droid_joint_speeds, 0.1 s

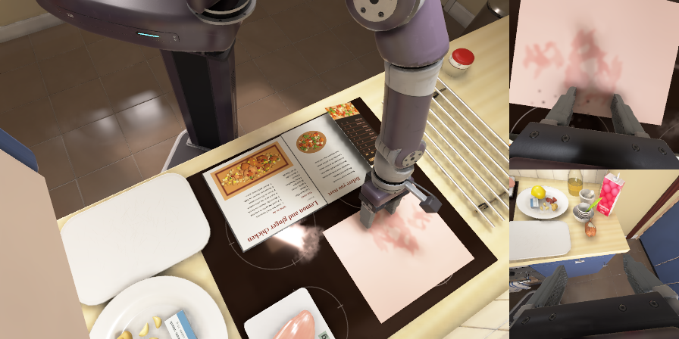R joints 25 -5 38 131 120 39 -8, 403 -211 1202, 69 28 -67, 61 -72 32, 94. L joints 67 53 41 65 59 8 100, 275 623 933, 23 23 -95, 71 -71 0, 60. Torso joints 908. Camera 549 387 1600, -41 -10 -91, -28 96 2

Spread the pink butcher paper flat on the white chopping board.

[-0.02, -0.01, 0.00, 0.00, 0.02, -0.01, 0.00, 0.00, 0.01, 0.09, 0.00, -0.09, 0.01, 0.00, -0.01, 0.36, 0.000]
